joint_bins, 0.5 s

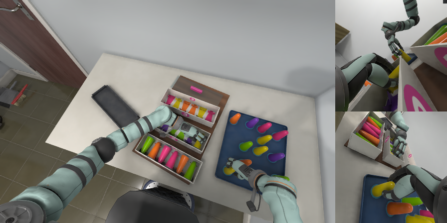R joints 0 41 -8 125 79 -85 4, 355 -237 70, 0 0 -100, 66 75 0, 25, tips 13 20 104, 18 58 105, 3 59 105. L joints 45 13 -44 56 138 -73 -71, 438 -77 48, -17 -61 -77, 9 77 -63, 22, tips 13 -22 104, 18 -56 105, 3 -56 106. Torso joints 281. Base. Camera 237 -29 760, 39 17 -91, 31 -95 -5

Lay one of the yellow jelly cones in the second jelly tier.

128 128 128 128 128 128 128 80 128 128 128 128 128 128 128 128 128 128 128 128 129 128 128 128 117 125 146 130 128 119 130 128 122 129 128 128 128 128
